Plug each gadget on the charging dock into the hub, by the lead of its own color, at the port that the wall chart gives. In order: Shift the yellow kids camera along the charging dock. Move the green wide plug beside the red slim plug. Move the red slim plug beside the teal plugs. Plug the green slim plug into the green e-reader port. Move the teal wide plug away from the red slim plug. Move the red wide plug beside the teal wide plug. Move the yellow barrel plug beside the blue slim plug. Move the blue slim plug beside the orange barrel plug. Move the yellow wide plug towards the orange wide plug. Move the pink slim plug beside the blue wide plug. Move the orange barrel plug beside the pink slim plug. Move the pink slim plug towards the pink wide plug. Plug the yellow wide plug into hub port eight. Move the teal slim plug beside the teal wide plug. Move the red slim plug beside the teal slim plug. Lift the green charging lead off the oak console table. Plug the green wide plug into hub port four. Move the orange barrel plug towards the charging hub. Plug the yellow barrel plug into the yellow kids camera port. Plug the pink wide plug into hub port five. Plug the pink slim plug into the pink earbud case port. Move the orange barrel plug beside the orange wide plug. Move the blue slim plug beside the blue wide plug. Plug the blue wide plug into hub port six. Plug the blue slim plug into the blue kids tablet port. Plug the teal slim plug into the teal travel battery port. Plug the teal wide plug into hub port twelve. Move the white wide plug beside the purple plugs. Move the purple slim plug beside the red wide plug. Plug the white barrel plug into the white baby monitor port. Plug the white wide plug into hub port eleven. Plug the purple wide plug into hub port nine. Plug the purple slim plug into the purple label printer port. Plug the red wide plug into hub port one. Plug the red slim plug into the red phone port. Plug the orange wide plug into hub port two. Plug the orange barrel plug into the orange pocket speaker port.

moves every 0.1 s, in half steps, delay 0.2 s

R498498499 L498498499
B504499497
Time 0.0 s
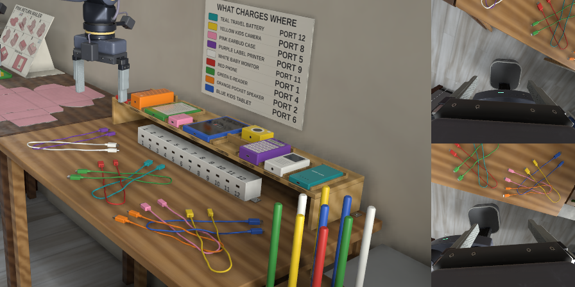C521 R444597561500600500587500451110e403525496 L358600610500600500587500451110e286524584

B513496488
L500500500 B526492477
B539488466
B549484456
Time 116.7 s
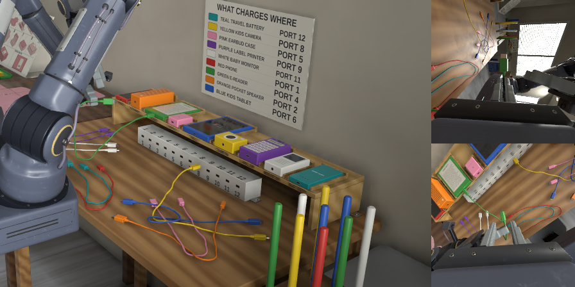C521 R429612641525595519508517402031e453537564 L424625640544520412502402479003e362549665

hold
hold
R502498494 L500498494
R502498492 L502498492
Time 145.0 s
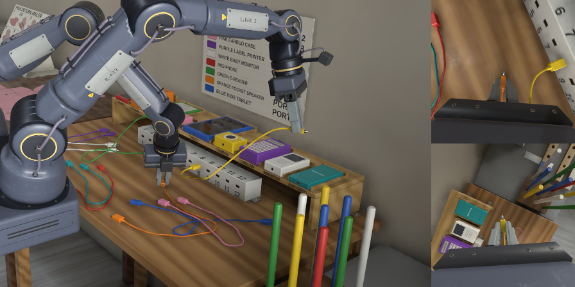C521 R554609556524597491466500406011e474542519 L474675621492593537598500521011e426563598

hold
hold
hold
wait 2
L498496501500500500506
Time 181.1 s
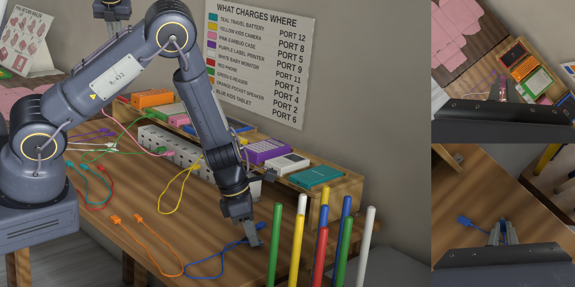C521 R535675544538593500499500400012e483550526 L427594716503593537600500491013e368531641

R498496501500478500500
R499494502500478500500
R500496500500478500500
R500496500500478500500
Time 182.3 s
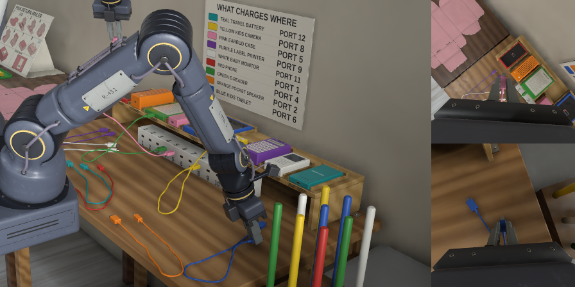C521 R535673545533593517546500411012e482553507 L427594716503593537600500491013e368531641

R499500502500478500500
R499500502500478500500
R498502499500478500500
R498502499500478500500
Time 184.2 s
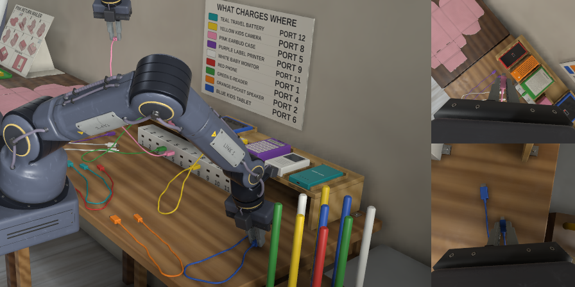C521 R536675545522593531582500442013e483569485 L427594716503593537600500491013e368531641

R498474499
R498448499
R497422503e470464490
R495406509
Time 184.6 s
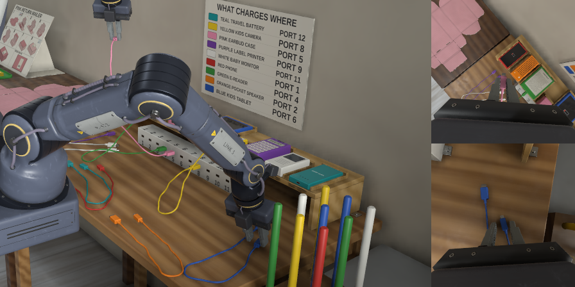C521 R536673545522593531582500442029e482567485 L427594716503593537600500491013e368531641

R496414538500498500500
R498434570
R498480584500498500500
R497520580500498500500
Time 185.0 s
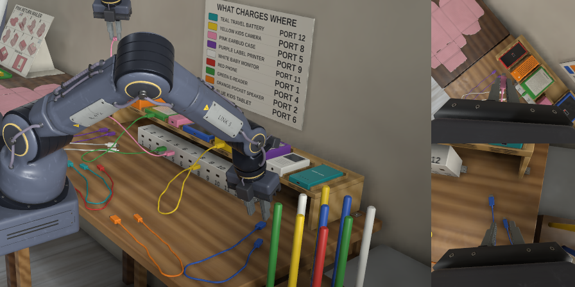C521 R536656548522593531582500443029e476559485 L427594716503593538600500491013e368531641

R495548550
R497552520
R498534501
hold
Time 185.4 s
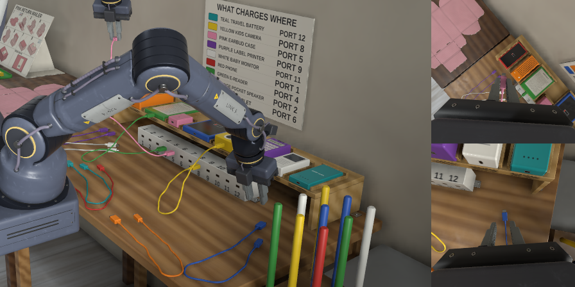C521 R536658564521593531583500444029e482560494 L427594717503593537600500491013e368531641

hold
hold
R506520502
R513540506e526538505
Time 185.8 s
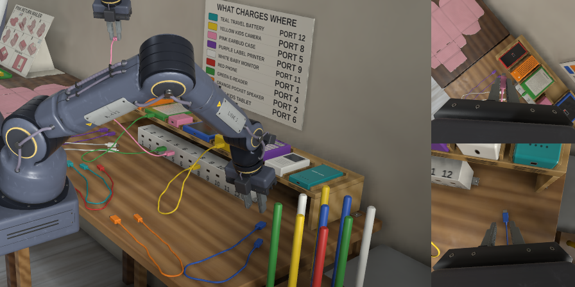C521 R535663564521593531583500444029e484562495 L427594716503593537600500491013e368531641

R516550509e530544510
R512542508
R508536508
R506528508
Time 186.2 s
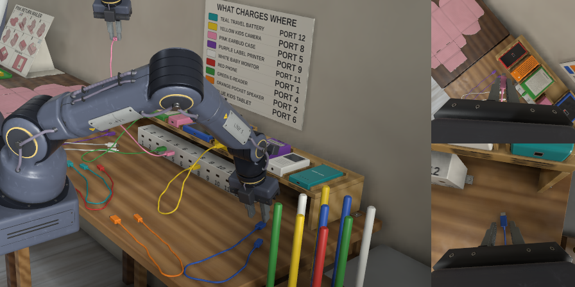C521 R538671565521593531583500444029e488568496 L427594716503593537600500491013e368531641

R503516505
hold
hold
R498498499500500500471
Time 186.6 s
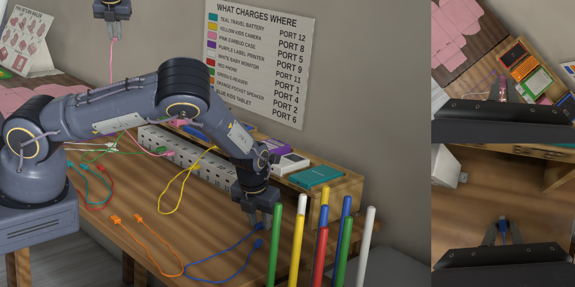C521 R540676567521593531583500444029e491572499 L427594716503593537600500491013e368531641

hold
hold
hold
hold
hold
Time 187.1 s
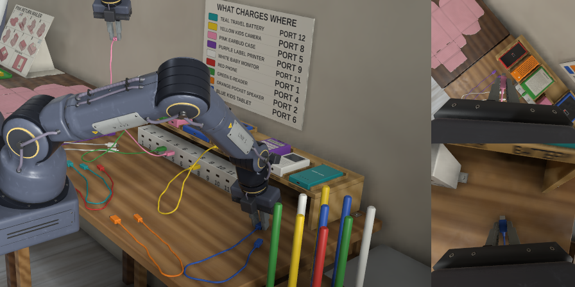C521 R540676567521593531583500444016e491572499 L427594716503593537600500491013e368531641

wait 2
R488476499500502500500
R480452499
R469430500500502500500
R465422499500504500500
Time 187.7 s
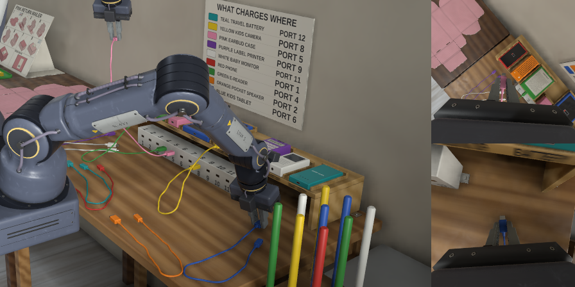C521 R539673567522593531582500443016e491571499 L427594716503593537600500491013e368531641

R463416498500504500500e456440488
R463416500500504500500e454446487
R461416500
R457418505500504500500
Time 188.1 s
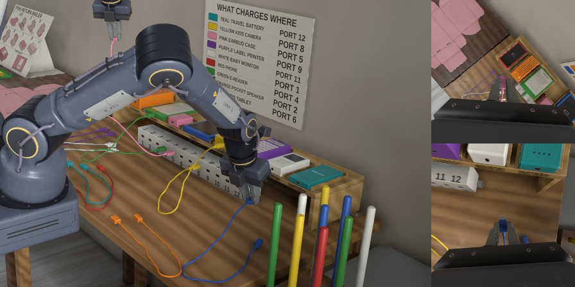C521 R532657566523593530581500441016e482558497 L427594716503593537600500491013e368531641

R447426519500504500500
R436436537500504500500
R425454556499506502500
R417468569499506502500
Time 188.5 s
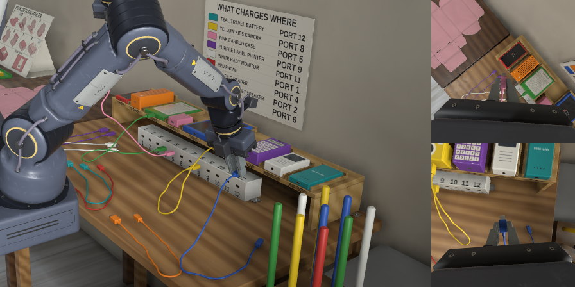C521 R522641569524592530579499439016e471546497 L427594716503593537600500491013e368531641

R413474576500506500500e491478539
R411474577502506501500
R413476576502506501500
R410476579500506500500
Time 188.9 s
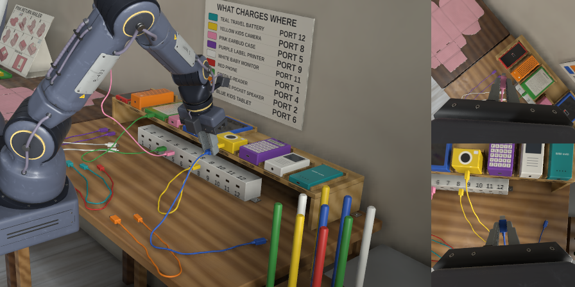C521 R505634584525593528576499435016e466538505 L427594717503593537600500491013e368531641

R413478576500506500500
R413476576
R413476576502506501500e518506563
R414482578500506500500
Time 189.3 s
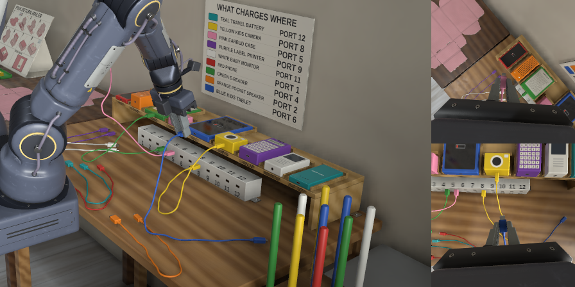C521 R487629600526593527573499432016e466536515 L427594717503593537600500491013e368531641

R428508580500506500500
R449538581502506501500
R473570576502506501500
R494590567502506501500e532558604
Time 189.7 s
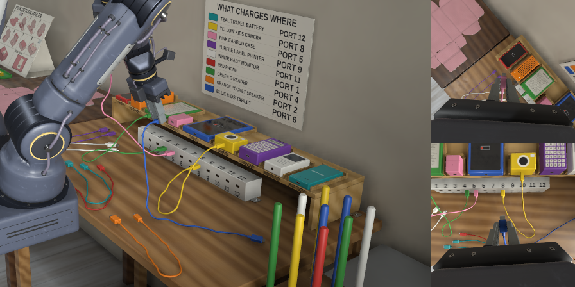C521 R471629617527593526570499429016e469537531 L427594717503593538600500491013e368531641

R505600559502506501500e530568597
R507600558502504501500e523570591
R509598558500504500500e516572587
R513592558500504500500e510572577
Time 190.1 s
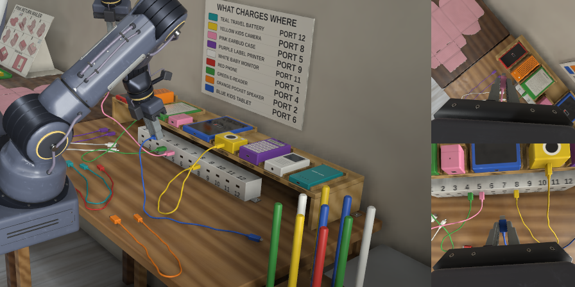C521 R470647631528593525567500426016e475548553 L427595717503593537600500491013e368531641

R521578551502504501500e508568562
R529556545e507556543
R537534539e509546527
R539520533e508536517
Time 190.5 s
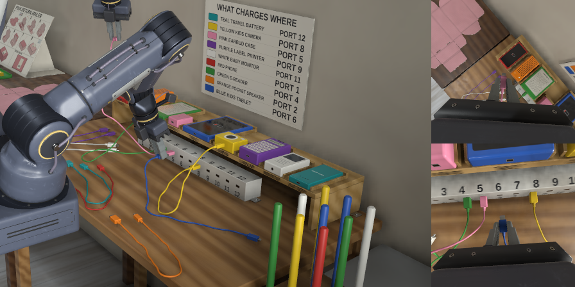C521 R473665643529593524565500424016e478563569 L427594717503593537600500491013e368531641

R526506519e506522508
Re503508503
hold
hold
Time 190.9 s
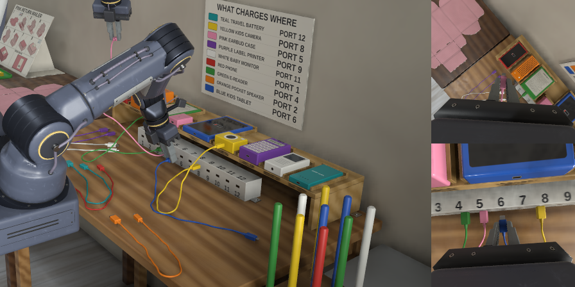C521 R479669649528593524565500424016e479570573 L427594717503593537600500491013e368531641

hold
hold
R507498504
R516498509
R518500511
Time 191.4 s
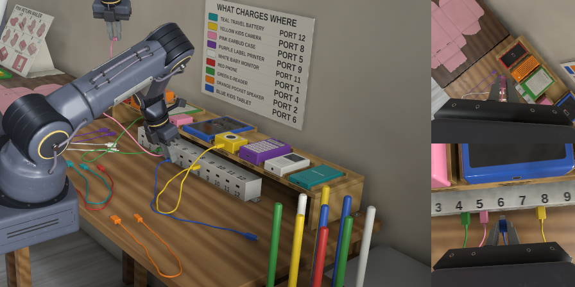C521 R479669649529593525565500424016e479570573 L427594717503593537600500491013e368531641

R515498512
R513498512501500498500
R517500513
R521500516
